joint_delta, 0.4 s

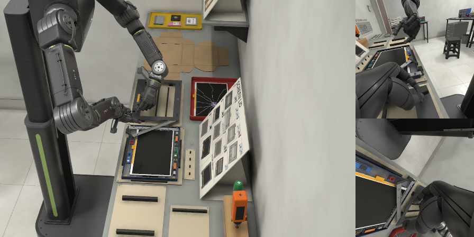R joints 31 60 -96 122 6 -23 -65, 299 -114 117, 78 30 -54, -59 64 -50, 24, tips 12 14 104, 12 65 105, 5 37 62, -8 33 55, -18 33 50. L joints 30 33 -78 77 104 -52 -56, 287 57 43, -53 -12 -84, -14 99 -5, 3, tips 15 -28 103, 15 -49 105, 5 -38 52, -9 -36 47, -18 -35 43. Torso joints 925. Base. Camera 511 -1559 1340, -2 77 -64, 100 5 2

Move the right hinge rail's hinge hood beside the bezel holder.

R626452371436748583499505t500497500i500504500m500499499r500500499l500500499 L491478501455506502468497t502485494i502516493m500500500r500501501l500500500 B500500500
